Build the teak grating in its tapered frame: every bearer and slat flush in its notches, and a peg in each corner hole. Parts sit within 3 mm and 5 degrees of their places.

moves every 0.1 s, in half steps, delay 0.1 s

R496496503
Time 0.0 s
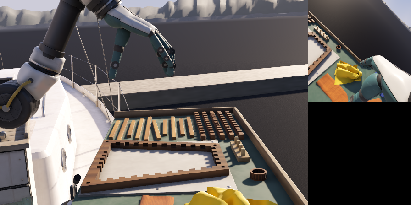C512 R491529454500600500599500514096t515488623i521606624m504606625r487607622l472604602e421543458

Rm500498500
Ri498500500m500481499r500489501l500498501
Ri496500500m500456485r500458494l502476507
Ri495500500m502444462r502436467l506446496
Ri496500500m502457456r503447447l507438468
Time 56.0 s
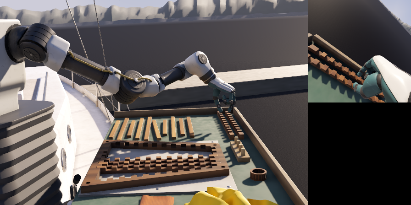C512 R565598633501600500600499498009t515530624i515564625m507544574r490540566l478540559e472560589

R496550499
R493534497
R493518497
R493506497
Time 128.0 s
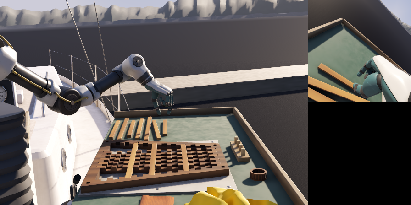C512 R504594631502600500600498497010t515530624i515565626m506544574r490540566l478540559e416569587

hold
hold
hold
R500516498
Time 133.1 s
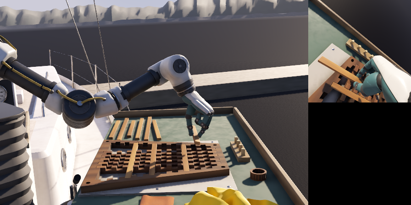C512 R530593544477597500597523495004t515533624i516559626m506545564r490542557l478542552e442560525

R522496414499502506500
R511496453
hold
hold
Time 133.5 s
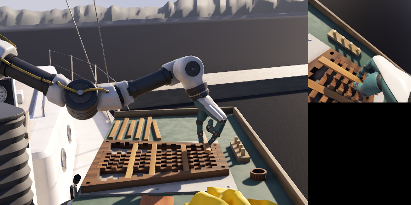C512 R534593529473596501596527494004t515533624i516559626m506545564r490542557l478542552e445555523

hold
hold
R496510501
R494526499
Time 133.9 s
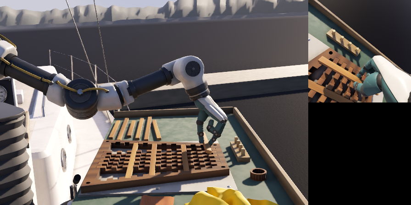C512 R534593530473596500596527494004t515533624i516559626m506545564r490542557l478542552e445555523

R494536499
R494534499500500500500
R496528501
R496518501
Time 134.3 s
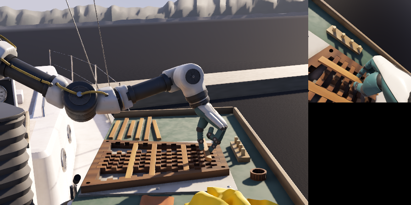C512 R534600529473596500596527494004t515533624i516559626m506545564r490542557l478542552e444558523

R496508503
R495502505500500500500
R495502503504500499500
R496502501508500500500
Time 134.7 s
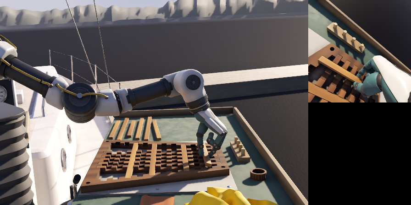C512 R534602530472596501596528494004t515533624i516559626m506545564r490542557l478542552e443558523

R500502498
R502498498504500499500
R500498498500500492500
R497498496498502482500
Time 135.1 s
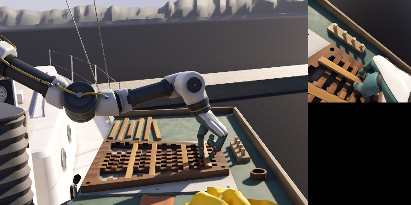C512 R534603530473596504596527495004t515533624i516559626m506545564r490542557l478542552e443558522

R493498497498502472500
R489498498499500464500
R488500500499500464500i501492497
R488500502500500471500
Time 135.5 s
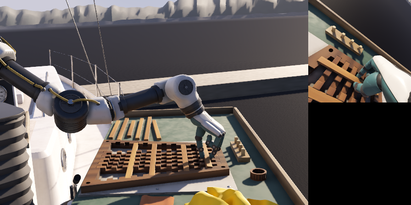C512 R534604530491600503599509494005t515532625i516558626m506545564r490542557l478542552e434564508

R490502502501500485500
hold
hold
hold
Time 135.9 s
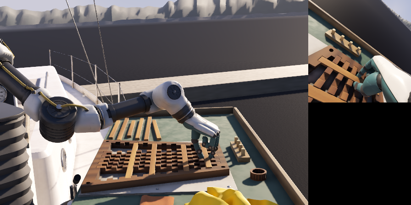C512 R534605530501600503600500494004t515533625i516559626m506545564r490542557l478542552e432564504

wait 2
R498498500t501505499i501495499
Rt499500500i500499500
Rt500498500i500502500
Rt500496500i499504500
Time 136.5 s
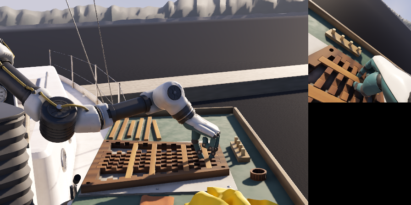C512 R534605530500600503600500494005t515532625i516560626m506545564r490542557l478542552e432564504

R496494501t500496500i499504500
R496490501
R498478500t500498500i500503500
R497464505
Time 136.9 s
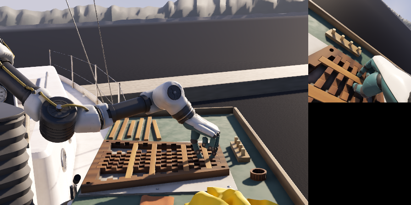C512 R533604530500600503600500494011t515528625i515563626m506545564r490542557l478542552e432564504

R493446526500498500500t500501500i500503499m500500501r500500501l500500501
R485440556500496500500i500501500m500500502r500498503l500500503
R476454595498494500500i500500499m500498505r500498506l501498505
R471476622498494500500i500499500m500499504r500500504l500499503
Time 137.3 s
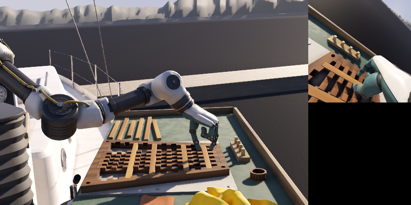C512 R532595536501600503600500496012t515529625i515566626m506545565r490541558l478541553e434564508

R469494639498492500500m500497505r500500503
R469498641500492500500i500499500m500498504r500500502l501499503
R467498639498492500500m500499504
R467496639498492498500r500500502
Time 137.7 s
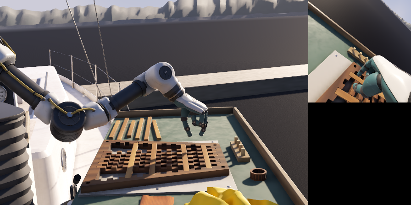C512 R527594562500600503600500501009t515529625i515565626m507542571r490540563l478540557e433574531

R467496639500492498500r500500502l500500502
R467496639500492498500m500501501r500500502l500500501
R466496635500492500500
R466496637498492500500m500501501
